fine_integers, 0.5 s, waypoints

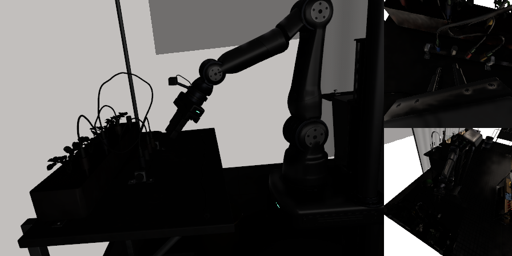R 494 59 117, 64 4 -76, 38 -88 27, 27. Base. Camera 379 865 348, 6 -96 -27, -99 -3 -11
49372,5856,11732,27474,6984,10180,2676,0,0,0

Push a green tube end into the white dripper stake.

43845,-1063,14014,22736,9894,6448,2676,-1,1,-5
